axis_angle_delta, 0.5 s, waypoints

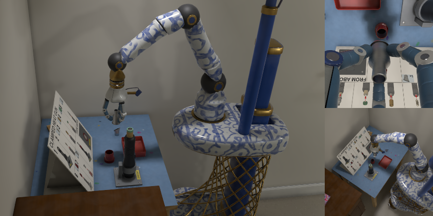R 489 90 217, 1 0 -100, 44 90 0, 25, tips 0 -19 147, 18 10 146, -19 11 146. Base. Camera 528 1419 1026, -15 -86 -49, -99 13 7

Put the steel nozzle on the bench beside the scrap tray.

position: 2.7 -6.8 -9.7; rotation: -0.71 0.05 0.70 0.7; gripper: 1.0; thumb: 0.0 1.1 -0.5; index: -1.2 -0.8 -0.6; middle: 1.3 -0.7 -0.6
base: 0.0 0.0 0.0
